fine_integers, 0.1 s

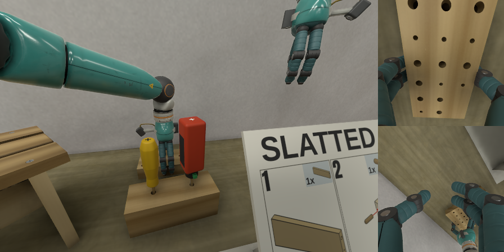R 546 -250 1058, -1 -1 -100, -91 41 0, 30, tips 0 -24 145, 12 23 147, -12 23 147. L 583 75 788, 0 -1 -100, 98 19 -1, 83, tips 0 51 146, 12 -49 147, -12 -49 147. Base. Head 0 22. Camera 201 0 1068, 93 0 -38, 0 -100 0
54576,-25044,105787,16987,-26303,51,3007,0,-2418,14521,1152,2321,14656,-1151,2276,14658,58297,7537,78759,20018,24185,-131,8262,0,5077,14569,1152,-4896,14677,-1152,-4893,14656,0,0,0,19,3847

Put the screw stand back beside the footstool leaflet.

54544,-25032,105792,16986,-26305,53,3056,0,-2457,14546,1152,2319,14672,-1152,2310,14667,58221,7515,78971,20020,24178,-130,6807,0,-335,12884,1151,-297,13590,-1151,-296,13569,-2,1,0,26,3847
